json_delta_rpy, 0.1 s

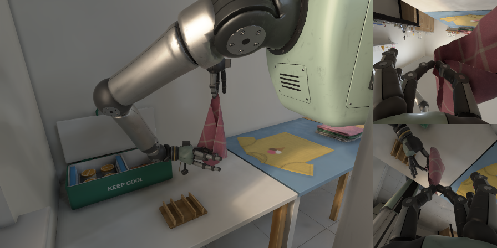R 477 153 404, 0 2 -100, 86 -51 -1, 0, tips 0 -5 146, 23 78 145, 0 8 148, -23 78 145. L 428 170 162, -11 -99 -9, 99 -11 0, 0, tips 0 8 146, 23 -80 144, 0 -6 148, -23 -80 144. Base. Camera -312 401 573, 93 -15 -34, -17 -98 -3

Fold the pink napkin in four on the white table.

{"right": {"position": {"x": 2.5, "y": -1.5, "z": -0.9}, "rotation": {"roll": -0.1, "pitch": 0.1, "yaw": -2.0}}, "left": {"position": {"x": 2.2, "y": 2.0, "z": 0.7}, "rotation": {"roll": 1.4, "pitch": 0.1, "yaw": 0.0}}}
